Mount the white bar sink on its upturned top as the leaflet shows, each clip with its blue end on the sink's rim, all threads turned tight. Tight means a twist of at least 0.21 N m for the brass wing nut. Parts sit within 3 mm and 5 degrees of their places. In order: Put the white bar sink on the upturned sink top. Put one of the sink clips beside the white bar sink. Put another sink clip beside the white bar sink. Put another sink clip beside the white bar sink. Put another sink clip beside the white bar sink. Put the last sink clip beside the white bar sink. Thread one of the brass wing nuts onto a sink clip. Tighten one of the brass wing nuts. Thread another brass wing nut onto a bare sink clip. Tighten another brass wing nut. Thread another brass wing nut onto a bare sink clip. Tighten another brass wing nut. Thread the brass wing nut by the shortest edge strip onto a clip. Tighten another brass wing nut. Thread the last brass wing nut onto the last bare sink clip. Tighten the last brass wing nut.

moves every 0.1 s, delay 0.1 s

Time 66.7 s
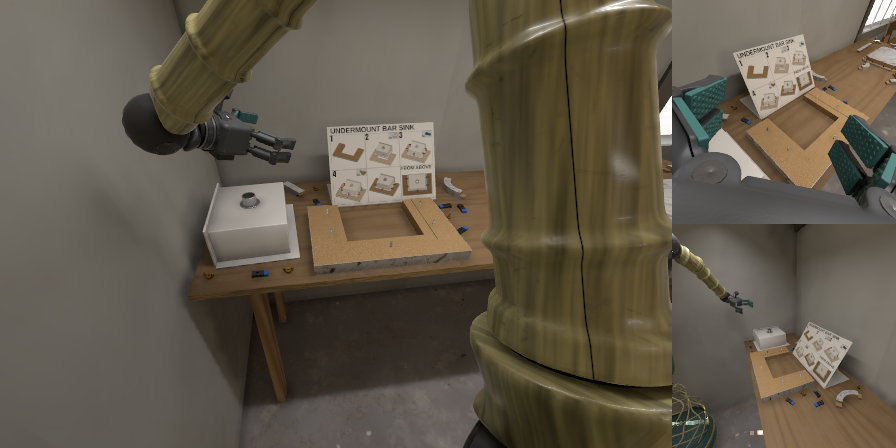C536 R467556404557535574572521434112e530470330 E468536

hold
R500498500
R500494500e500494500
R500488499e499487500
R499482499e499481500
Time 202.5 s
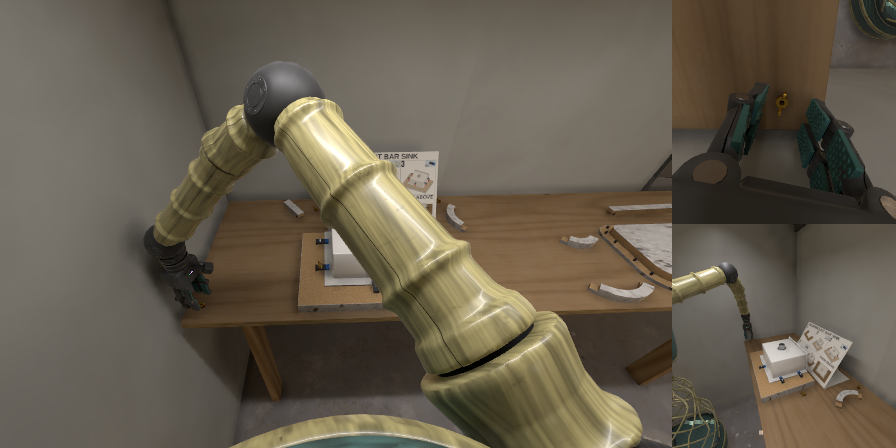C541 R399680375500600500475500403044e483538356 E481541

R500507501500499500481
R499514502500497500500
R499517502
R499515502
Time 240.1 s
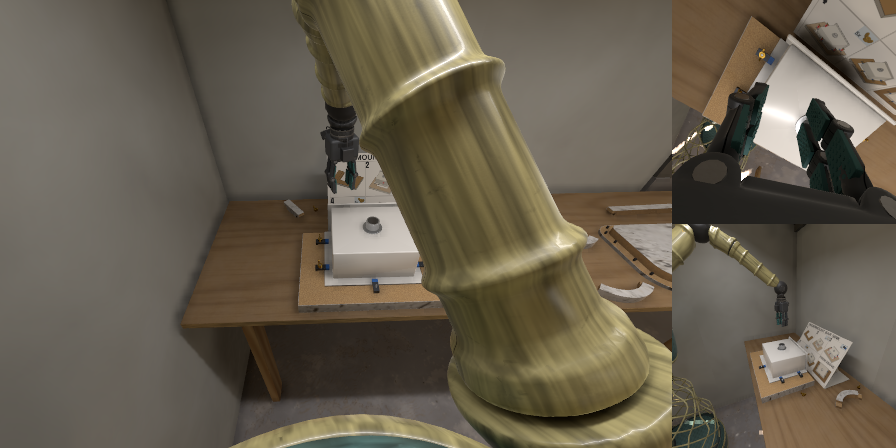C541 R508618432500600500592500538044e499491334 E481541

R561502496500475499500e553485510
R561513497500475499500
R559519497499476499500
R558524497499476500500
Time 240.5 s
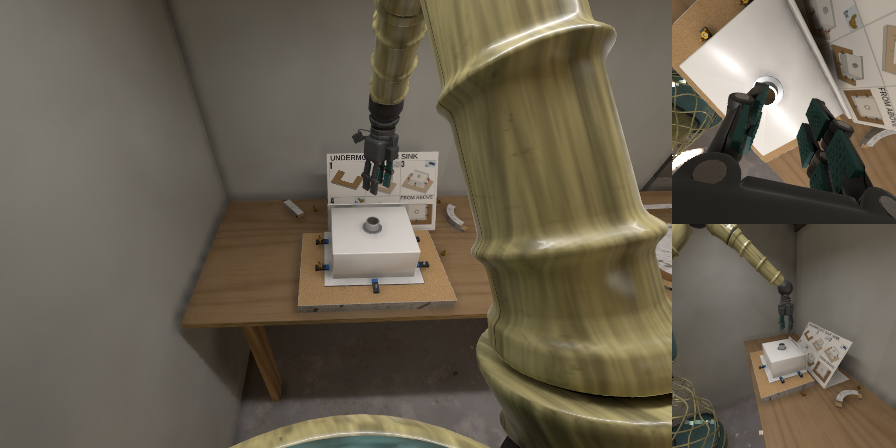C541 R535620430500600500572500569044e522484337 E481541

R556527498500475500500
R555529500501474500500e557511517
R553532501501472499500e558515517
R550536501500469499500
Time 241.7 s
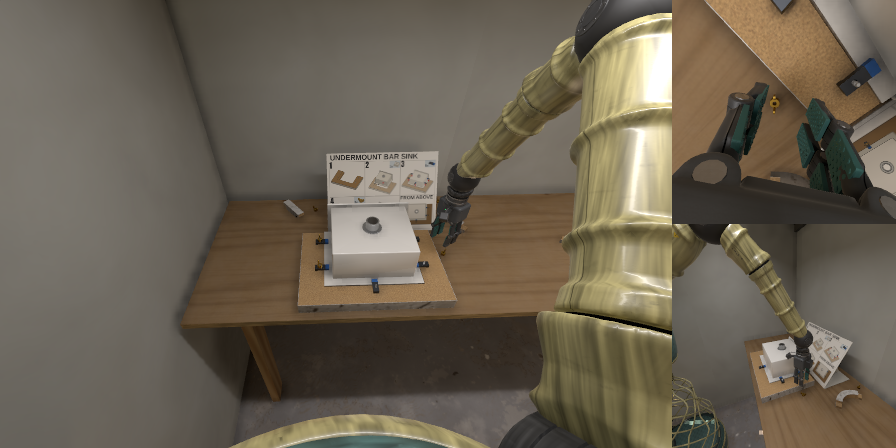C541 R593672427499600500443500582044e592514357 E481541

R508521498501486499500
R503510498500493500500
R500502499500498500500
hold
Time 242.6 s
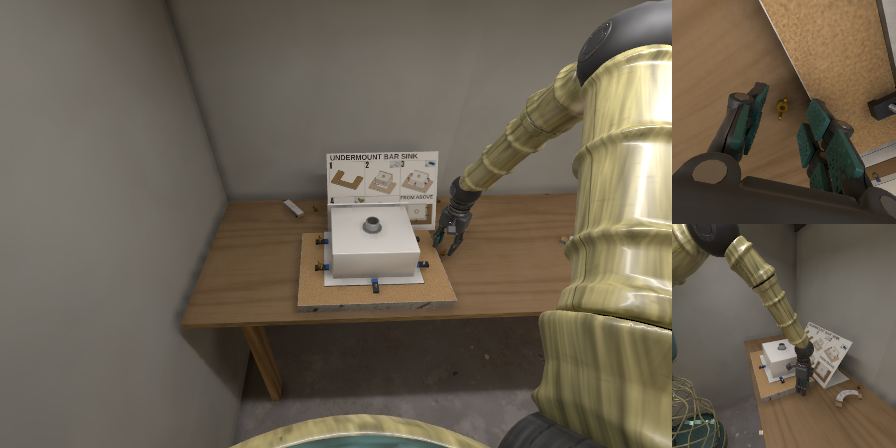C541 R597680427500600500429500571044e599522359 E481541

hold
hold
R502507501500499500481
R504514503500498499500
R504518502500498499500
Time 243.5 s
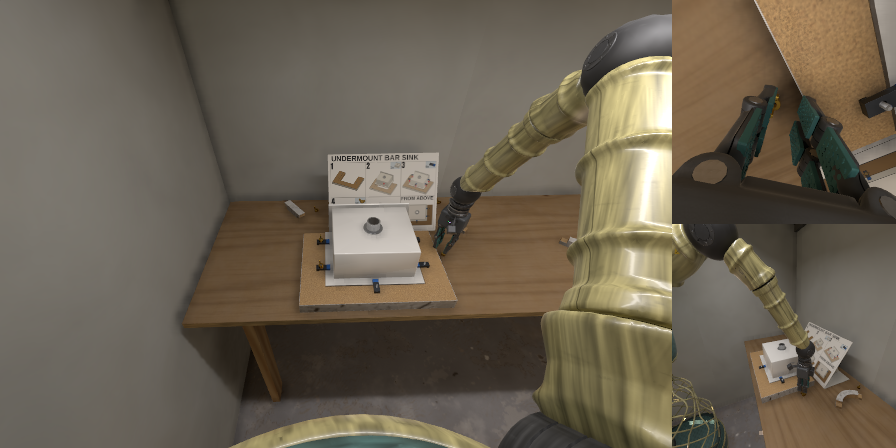C541 R597681430496600501428496569027e604526361 E481541

hold
R509518497
R509511497
R508504497
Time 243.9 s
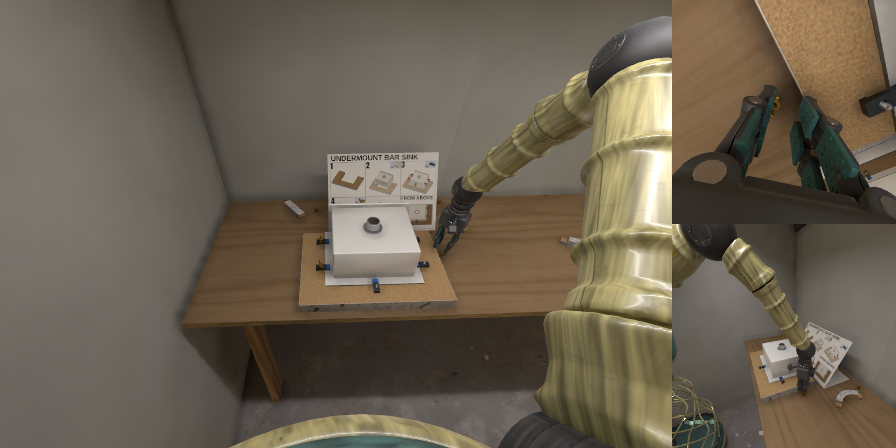C541 R597681429495600501428495569027e605526360 E481541

R508498498
R504496499
hold
hold
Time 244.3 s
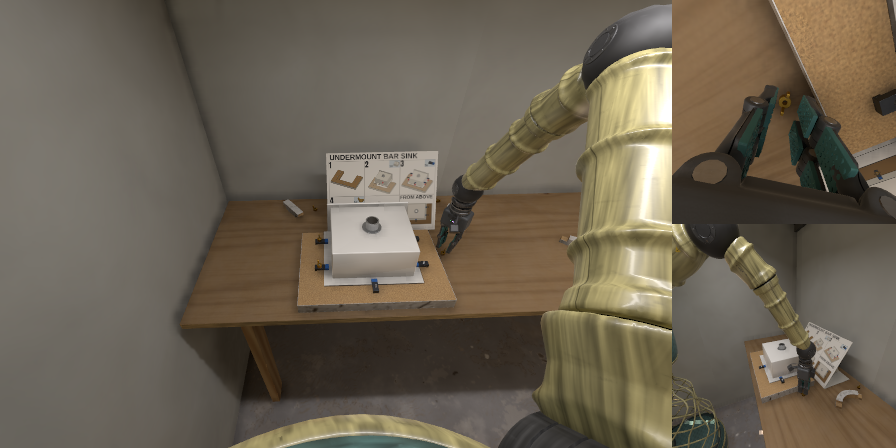C541 R598680428499600500428499569025e600523359 E481541

hold
R499500500500500500489
R501500499
R501500499
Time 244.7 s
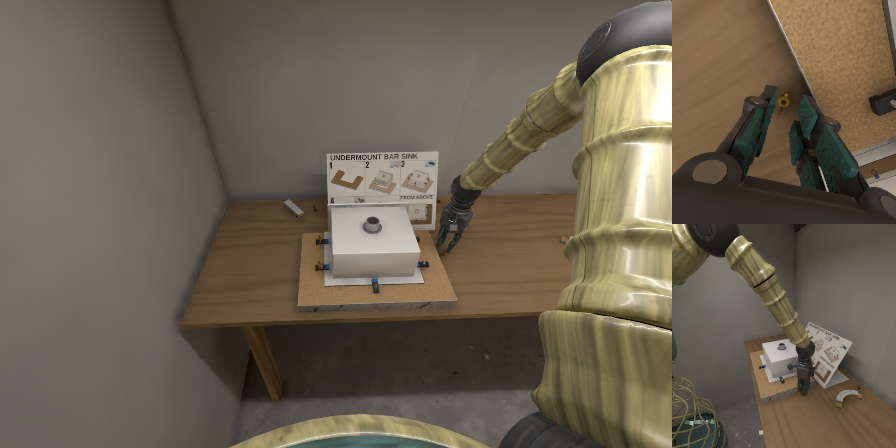C541 R598680428500600500428500569024e599523359 E481541

hold
R499500500
R499504500500499500500
R500509500500498499500
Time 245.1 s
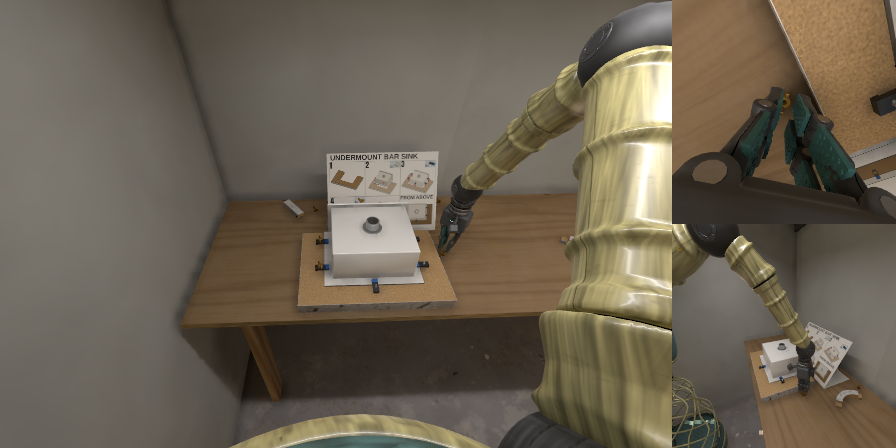C541 R598680428500600500428500569014e600523359 E481541

R500511500
R499511500
R499510500
R500510499
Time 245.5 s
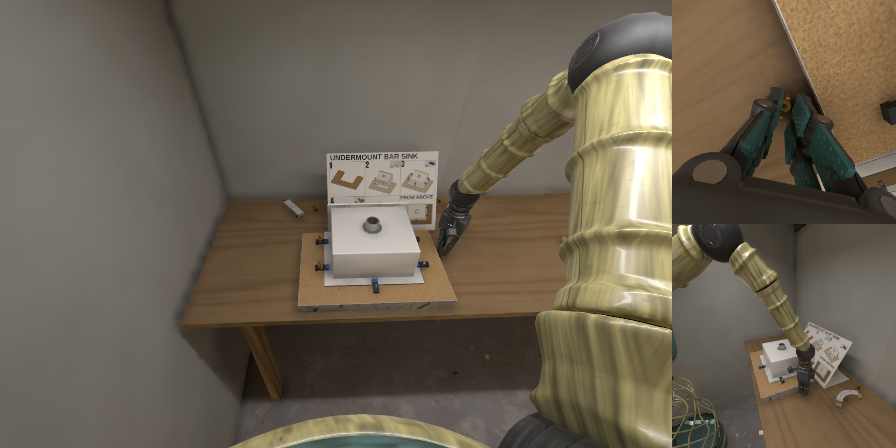C541 R598685428501600500426501568014e599526361 E481541

hold
R500501500
hold
hold
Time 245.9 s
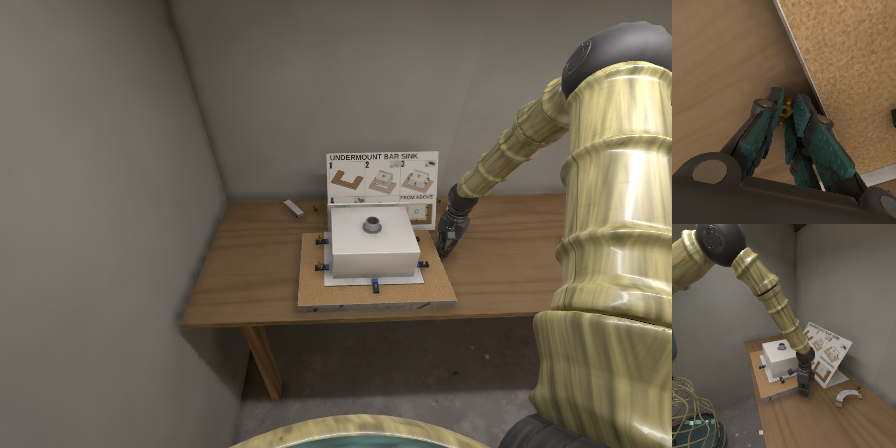C541 R598687428501600500426501568014e598528362 E481541

R499500500500500500486
R499500500
hold
hold
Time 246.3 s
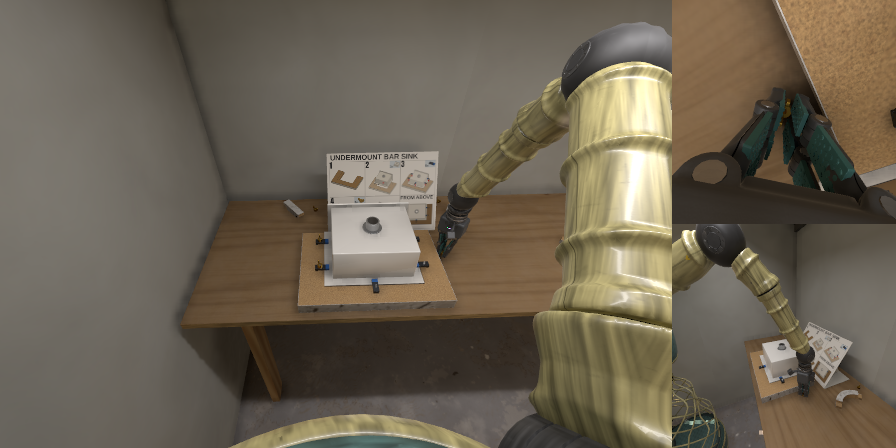C541 R598687428501600500426501568003e598528363 E481541

hold
hold
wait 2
R500490499e505494495
R500479499500499500500
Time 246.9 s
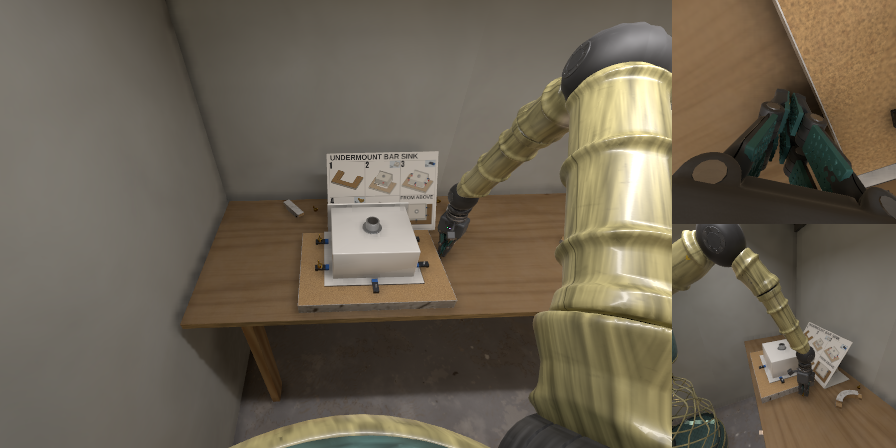C541 R598687428501600500426501568003e598528362 E481541

R499469499500496500500
R498466497500489500500
R496472493500472500500
R495481487499455500500
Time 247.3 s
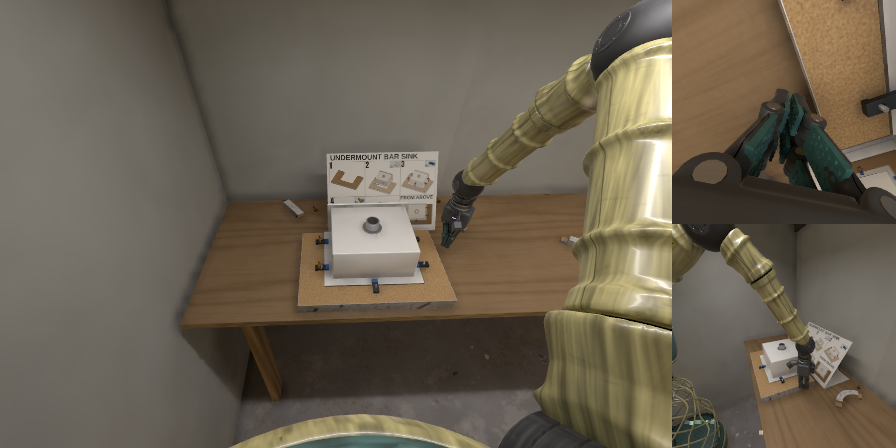C541 R598674427500600501418500557003e601520357 E481541

R493486480499448500500e532494478
R491486475500447500500e532493476
R487486470500447500500e530493475
R484486466500447499500e528494476
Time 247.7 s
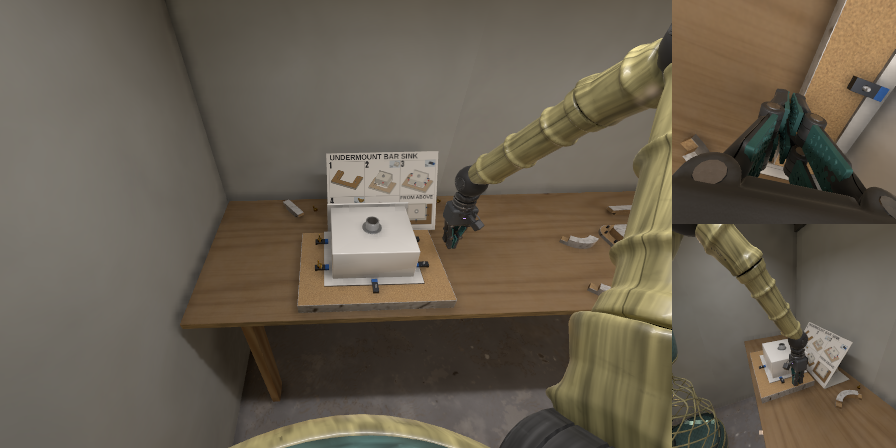C541 R594668418500600501402500482003e613516347 E481541

R483488464499447499500
R481489464499447500500
R479490463499447500500e523499478
R477491463499447500500e521501480
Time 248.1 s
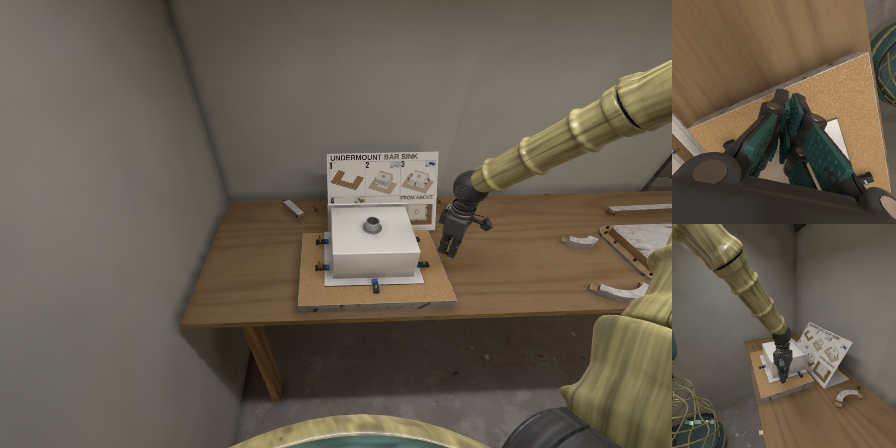C541 R586663403500600501446501416003e624513337 E481541

R473492464499447500500e516502486
R470494466499447500500e512502491
R467496470499447500500e506504497
R465498474500447500500e502506502
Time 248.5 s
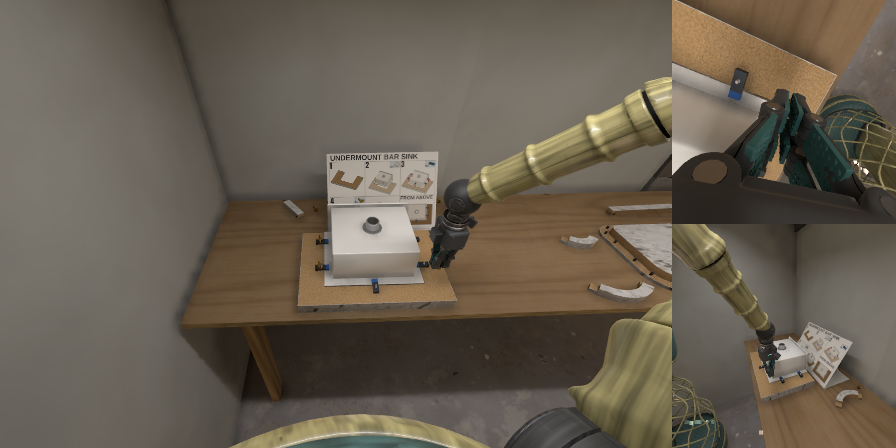C541 R574660388500600500524500403003e631513330 E481541

R462500480500447500500e496507510
R460502486499447500500e490508517
R459505492499447500500e486509521
R459506497500447500500e481510524
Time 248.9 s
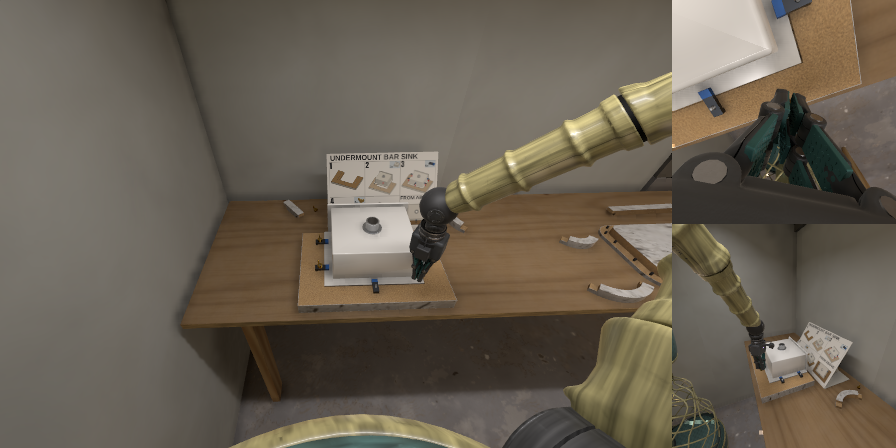C541 R558660380501600500587499451003e629515335 E481541

R460507500500447501500e478510525
R463509502499448501500e478511524
R470509501499453501500e482511520
R477509499500460501500e485510516
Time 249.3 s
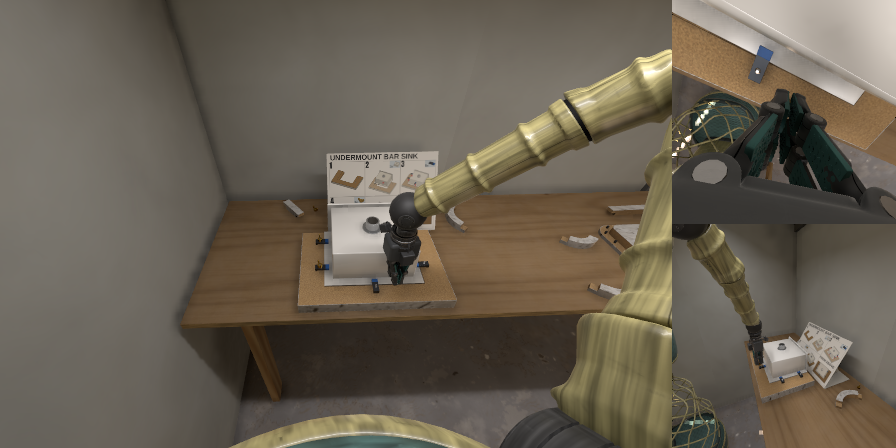C541 R541663380501600500596499528003e619518346 E481541

R485507498501470501500e489507511
R491505497500479500500e496504506
R496502498500489500500
hold
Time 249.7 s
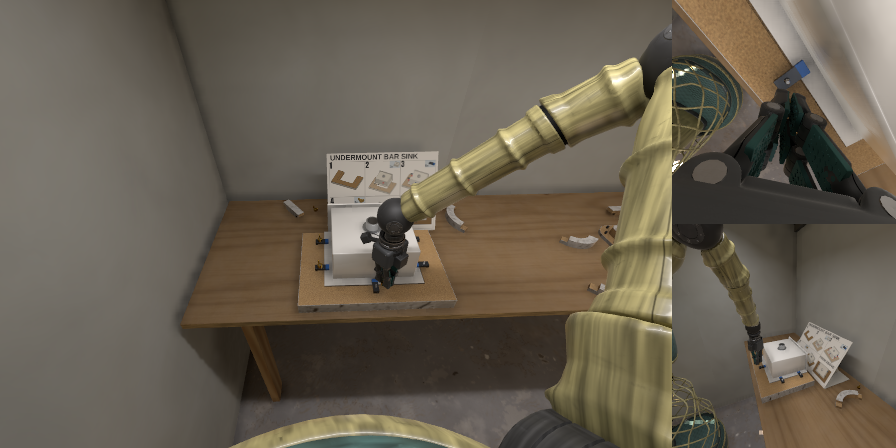C541 R535666379500600500577500564003e614522351 E481541

hold
hold
hold
R495505505
R490510509
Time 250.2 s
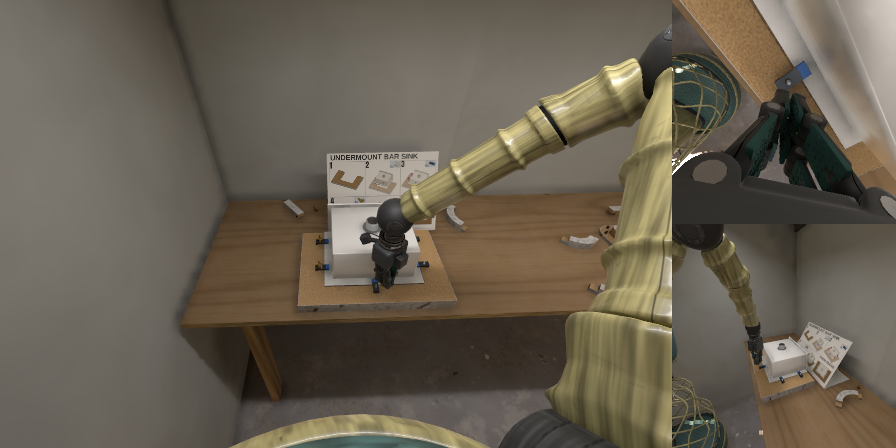C541 R535667379500600500576500565003e614522351 E481541

R490512510
R493511508
R497506504500500501500
R499501500
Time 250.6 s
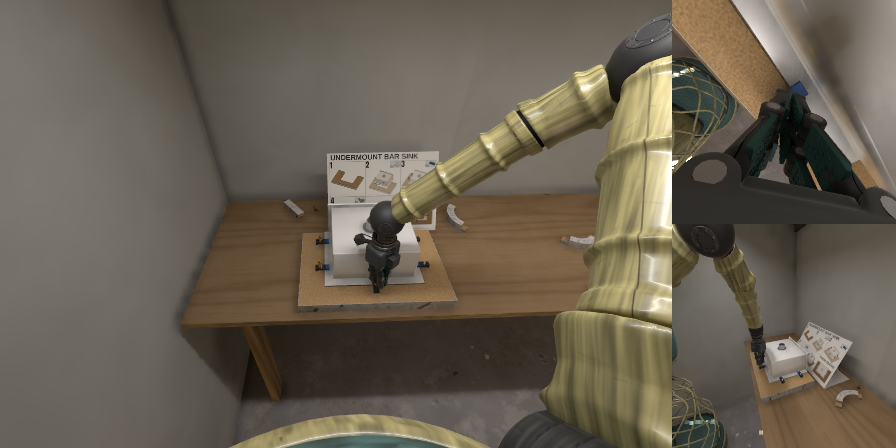C541 R532672383500600500576500565003e608524356 E481541

hold
hold
R499500500
R499501500500501499500
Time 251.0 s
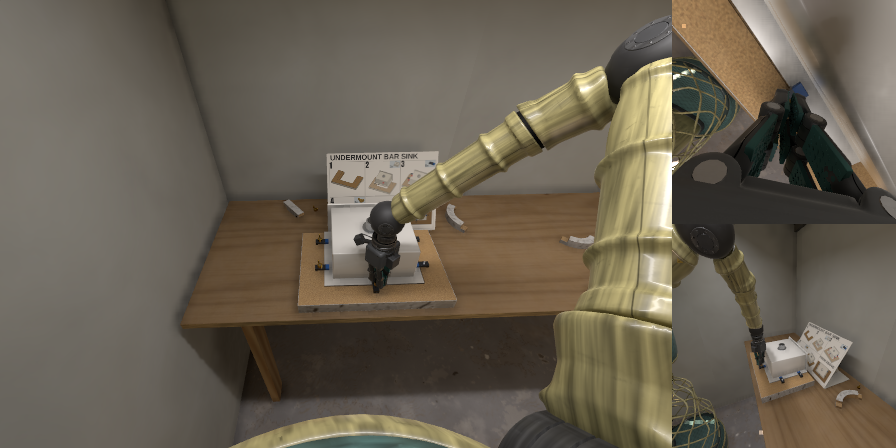C541 R532672383500600500576500565003e608525356 E481541

R499502500
R499503500
R499504500
R500504499
